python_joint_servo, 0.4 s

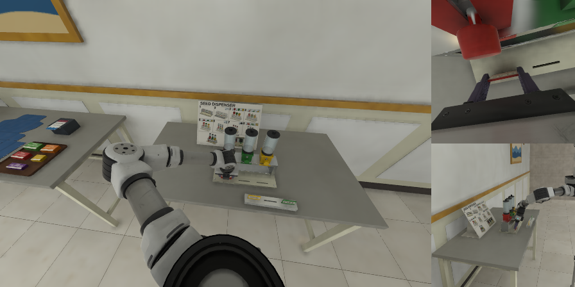R joints -56 95 116 119 117 58 109, 707 5 49, 30 -1 -95, -2 -100 1, 59. Torso joints 675. Base. Head 7 44. Camera 252 10 721, 72 9 -69, 12 -99 0
arm.servo_j([-0.986, 1.651, 2.026, 2.079, 2.044, 1.007, 1.894])
arm.gripper.move(0.059)
torso.move(0.675)
base.move(0.000, 0.000, 0.000)
head.move(0.120, 0.760)

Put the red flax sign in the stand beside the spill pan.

arm.servo_j([-0.980, 1.636, 2.043, 2.068, 2.067, 0.999, 1.888])
arm.gripper.move(0.051)
